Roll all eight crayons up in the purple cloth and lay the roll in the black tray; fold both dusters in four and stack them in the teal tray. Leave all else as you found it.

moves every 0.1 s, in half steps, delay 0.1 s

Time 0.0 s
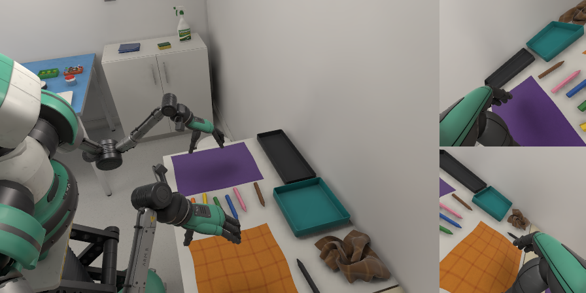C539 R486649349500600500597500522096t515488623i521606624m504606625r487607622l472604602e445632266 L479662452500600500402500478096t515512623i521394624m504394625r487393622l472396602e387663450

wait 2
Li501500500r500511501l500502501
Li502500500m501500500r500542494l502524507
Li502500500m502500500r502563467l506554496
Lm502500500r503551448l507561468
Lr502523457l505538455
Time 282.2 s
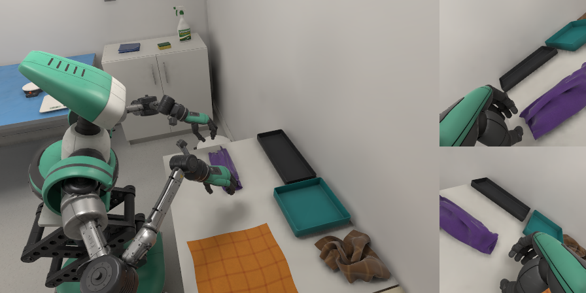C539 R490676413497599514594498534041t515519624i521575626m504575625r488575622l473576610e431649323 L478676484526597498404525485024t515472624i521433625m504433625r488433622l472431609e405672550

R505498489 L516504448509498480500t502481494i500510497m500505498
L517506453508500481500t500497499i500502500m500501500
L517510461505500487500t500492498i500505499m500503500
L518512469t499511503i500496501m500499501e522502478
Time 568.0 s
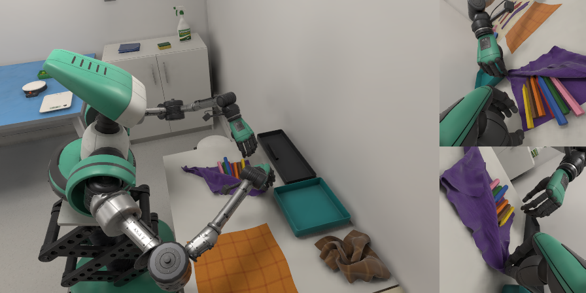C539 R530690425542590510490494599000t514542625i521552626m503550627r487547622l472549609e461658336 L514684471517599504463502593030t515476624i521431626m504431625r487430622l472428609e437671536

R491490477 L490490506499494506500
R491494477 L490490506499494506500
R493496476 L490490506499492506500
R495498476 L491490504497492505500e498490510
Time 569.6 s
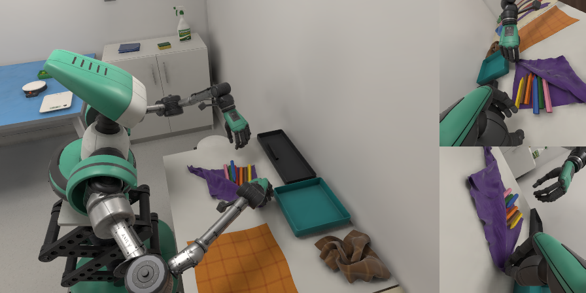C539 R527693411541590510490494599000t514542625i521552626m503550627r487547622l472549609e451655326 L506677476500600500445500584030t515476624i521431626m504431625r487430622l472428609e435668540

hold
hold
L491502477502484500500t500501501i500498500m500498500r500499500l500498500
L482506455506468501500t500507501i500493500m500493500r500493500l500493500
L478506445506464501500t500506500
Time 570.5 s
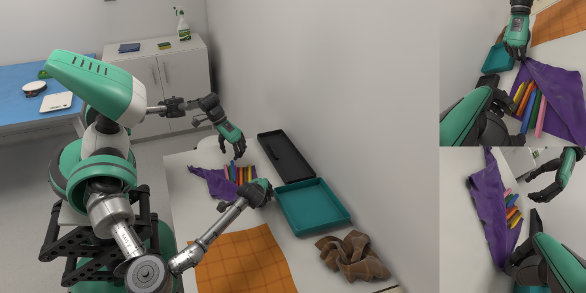C539 R527693411541590510490494599000t514542625i521552626m503550627r487547622l472549609e451655326 L501679462498600506421495561043t515482624i521424626m504424625r487423622l472421610e439668536

L480506446506464501500
L479508448506464501500
L479510452506464501500
L482512457506464501500e526488451
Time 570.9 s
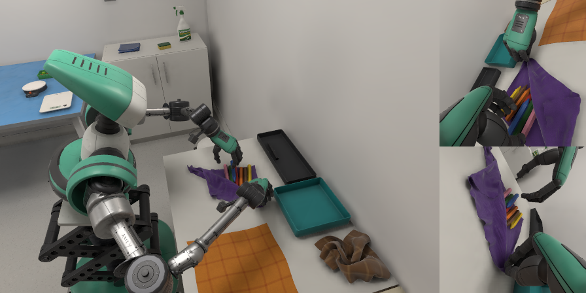C539 R527693411541590510490494599000t514542625i521552626m503550627r487547622l472549609e451655326 L496681451495599510408492537043t515482624i521424626m504424625r487423622l472421610e445666527

L483514461505466503500e525480457
L482514463503466503500e523472462
L484516465503466505500e521470462
L483516467503466505500e520470459
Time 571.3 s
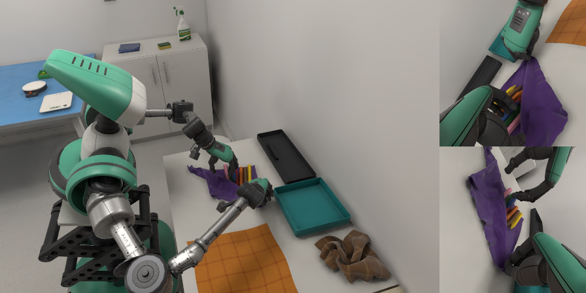C539 R527693411541590510490494599000t514542625i521552626m503550627r487547622l472549609e451655326 L492684442491599512401489511043t515482624i521424626m504424625r487423622l472421610e450663517

L481516467503466503500e518472457
L483516467503466503500e515474454
L485514470503468505500e513474456
L490508481501480502500e506484473
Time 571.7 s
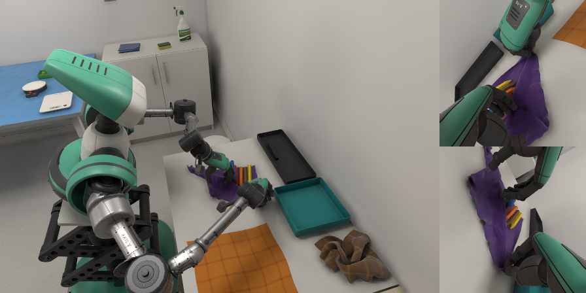C539 R527693411542590510490494599000t514542625i521552626m503550627r487547622l472549609e451655326 L488688435484598511403487481043t515482624i521424626m504424625r487423622l472421610e454657508

hold
hold
hold
hold
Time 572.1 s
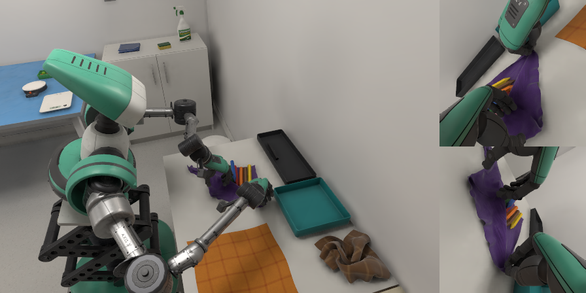C539 R527693411541590510490494599000t514542625i521552626m503550627r487547622l472549609e451655326 L487689433483598510404486475043t515482624i521424626m504424625r487423622l472421610e455654504

hold
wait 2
L497506503e501496504
L496514507e500492510
L496516507e499492512
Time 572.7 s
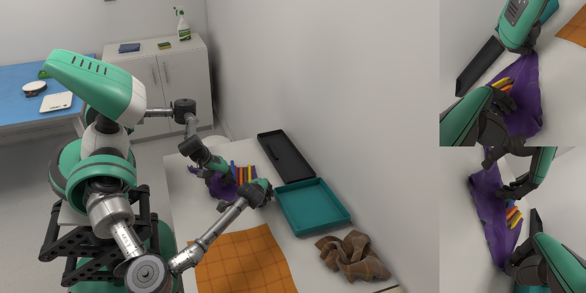C539 R527693411541590510490494599000t514542625i521552626m503550627r487547622l472549609e451655326 L487690434483598510404486476043t515482624i521424626m504424625r487423622l472421610e455654505

L494514507e499490512
L494514507e499492512
L496512507e498492510
L497508505e499494506
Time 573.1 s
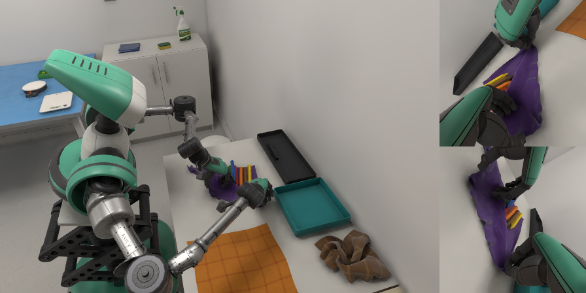C539 R527693411541590510490494599000t514542625i521552626m503550627r487547622l472549609e451655326 L486693435483598510404486475043t515482624i521424626m504424625r487423622l472421610e455652508

hold
hold
hold
hold
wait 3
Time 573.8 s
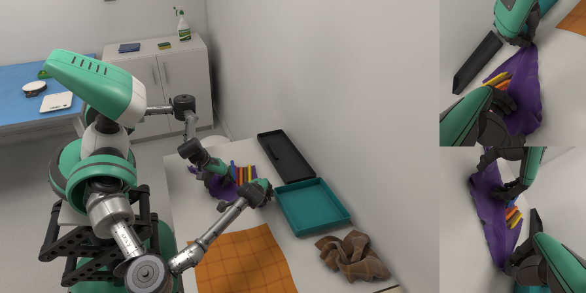C539 R527693411541590510490494599000t514542625i521552626m503550627r487547622l472549609e451655326 L486694436483598510404486475043t515482624i521424626m504424625r487423622l472421610e455652509

L499502498
L497502495e500488498
L490502489e503480495
L483500484e505480489
L482500481e504484484
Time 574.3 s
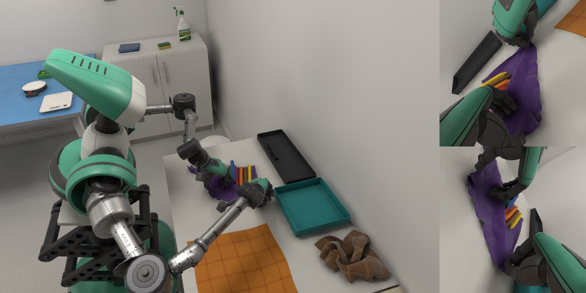C539 R527693411542590510490494599000t514542625i521552626m503550627r487547622l472549609e451655326 L485695435483598510404486475043t515482624i521424626m504424625r487423622l472421610e455649508

L482500481e504484484
L480500481e504484484
L480500481e502484482
L482500481e502484482
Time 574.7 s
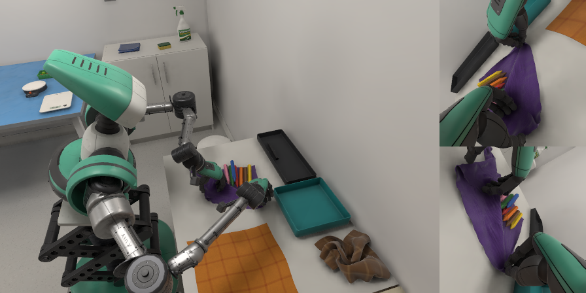C539 R526693411541591510490494599000t514542625i521552626m503550627r487547622l472549609e451655326 L481695431484598510404486475043t515482624i521424626m504424625r487423622l472421610e456646505

L482500481e502484482
L480500481e502484482
L480500481e500484482
L480500481
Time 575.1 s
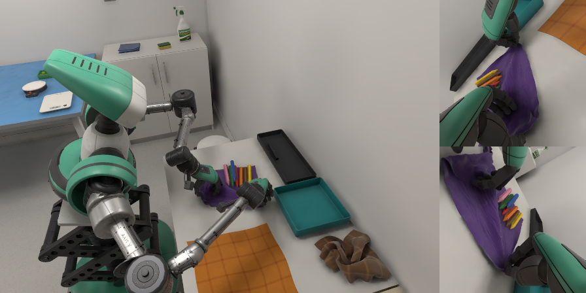C539 R527693411541590510490494599000t514542625i521552626m503550627r487547622l472549609e451655326 L477695426484598510404487475044t515482624i521424626m504424625r487423622l472421610e456642501

L482500481
L490500489
Li500500499
hold
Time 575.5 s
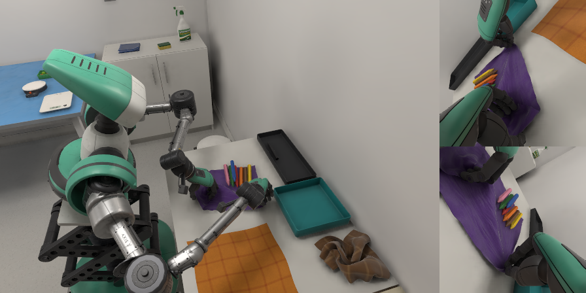C539 R527693411541590510490494599000t514542625i521552626m503550627r487547622l472549609e451655326 L474695423484598510404487475044t515482624i521424626m504424625r487423622l472421610e457641497

hold
hold
L491498494i500500501
L483498486
L479500483e500492482
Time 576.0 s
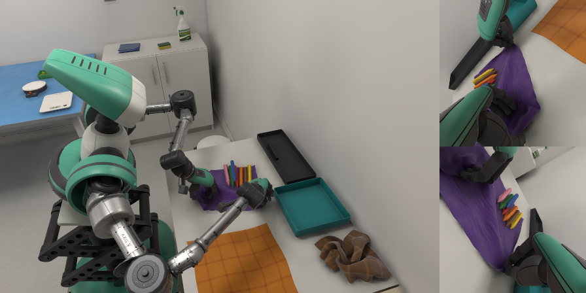C539 R527693411541590510490494599000t514542625i521552626m503550627r487547622l472549609e451655326 L474695423483598510404486475044t515482624i521424625m504424625r487423622l472421610e457641497

L479500485e500484484
L479500485e500482484
L479500485500502502500e498482481
L479500485
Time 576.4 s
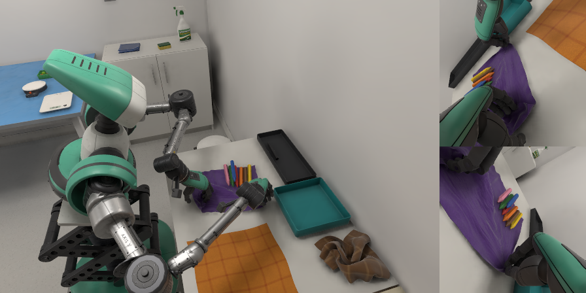C539 R527693411541590510490494599000t514542625i521552626m503550627r487547622l472549609e451655326 L469695419484598510404487475044t515482624i521423626m504424625r487423622l472421610e457639493

L479500485
L479500485i500501499
L481500485
L479500483
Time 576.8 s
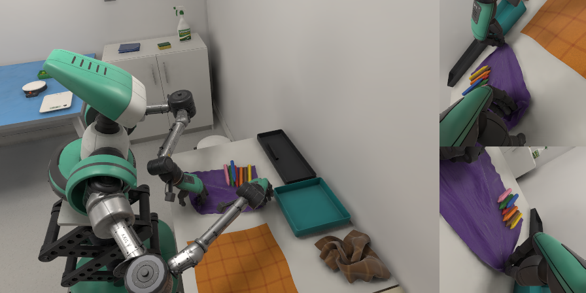C539 R527693411541590510490494599000t514542625i521552626m503550627r487547622l472549609e451655326 L464695416483598510404486476044t515482624i521423625m504424625r487423622l472421610e456638489

L479500483
L479498485i500500501
L480498487
L490500491
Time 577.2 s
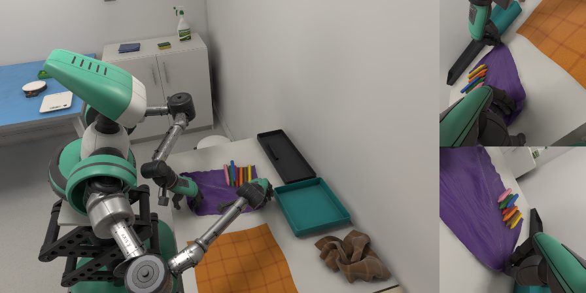C539 R527693411541590510490494599000t514542625i521552626m503550627r487547622l472549609e451655326 L460695412483598510404486476044t515482624i521424625m504424625r487423622l472421610e456638485

L497500497
hold
hold
hold
L500500502500512500500
